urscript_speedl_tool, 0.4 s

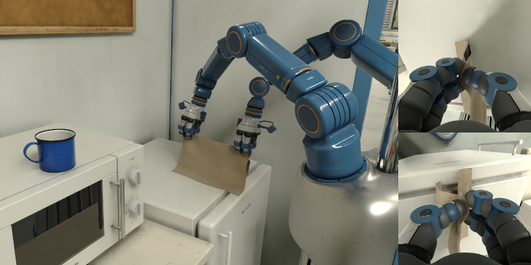R 181 431 1162, -15 97 -20, -58 -25 -77, 0, tips 0 -10 112, 15 9 114, -15 8 115. L -18 433 1315, -26 95 -15, 58 28 77, 0, tips 0 9 113, 15 -10 115, -16 -9 115. Camera 1426, 1 31 95, 100 -5 0

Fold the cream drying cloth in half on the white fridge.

speedl(in_tool([0.021, 0.119, -0.073, 0.29, -0.01, 0.00]), a=5) # right
rq_move(255) # right
set_thumb([0.000, 0.000, 0.000]) # right
set_index([0.000, 0.000, 0.000]) # right
set_middle([0.000, 0.000, 0.000]) # right
speedl(in_tool([-0.010, -0.122, -0.074, -0.27, 0.00, -0.03]), a=5) # left
rq_move(254) # left
set_thumb([0.000, 0.000, 0.000]) # left
set_index([0.000, 0.000, 0.000]) # left
set_middle([0.000, 0.000, 0.000]) # left
